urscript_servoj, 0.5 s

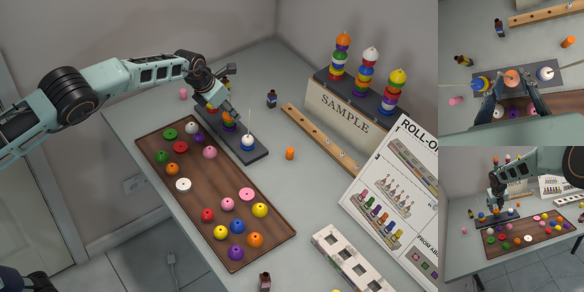R joints 3 68 21 50 -31 37 19, 835 62 88, 49 1 -87, 2 -100 0, 40. Torso joints 373. Camera 197 -749 1091, 39 53 -75, 80 -60 -1
servoj([0.0609, 1.1878, 0.3609, 0.8741, -0.5481, 0.6421, 0.3376])
rq_move(181)
set_torso([0.373])

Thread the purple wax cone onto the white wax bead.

servoj([0.0560, 1.1941, 0.3569, 0.8659, -0.5499, 0.6472, 0.3382])
rq_move(162)
